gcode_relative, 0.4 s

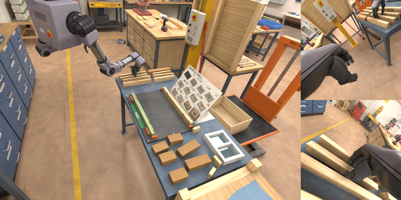R 519 -199 38, 0 0 -100, 52 85 0, 24, tips 15 28 125, 22 67 125, 5 66 125, -11 40 66, -27 38 60. L 399 290 161, 0 0 -100, -86 50 0, 35, tips 15 -22 124, 23 -72 125, 5 -72 125, -11 -40 66, -27 -38 59. Base. Camera -555 -1108 894, 65 42 -64, 59 -80 8

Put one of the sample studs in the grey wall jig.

T1 G91 G1 X0.0 Y0.0 Z0.0 A0.0 B0.0 C0.0 S15.6
T1 M100 (thumb) 0.0 5.6 -0.1
T1 M100 (index) 0.1 -4.7 0.5
T1 M100 (middle) 0.0 -3.7 0.5
